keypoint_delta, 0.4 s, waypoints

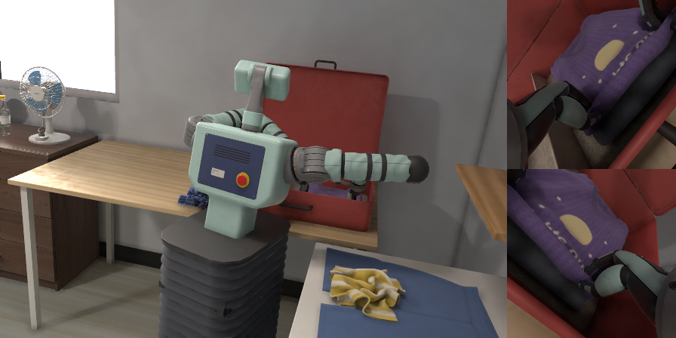R 438 695 1693, -5 98 -19, 25 20 95, 3, tips 20 32 104, 24 47 104, 4 47 104. L 250 692 1746, -5 98 -19, -40 -20 -89, 3, tips 14 -35 102, 13 -51 104, 3 -50 104. Base. Camera 748, 2 31 95, 100 -8 0

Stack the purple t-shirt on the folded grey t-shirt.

R500501502501501503499500494t497528486i492486493m500494496 L501502502502500503498499495t503479489i503518492m501507497 B500500500
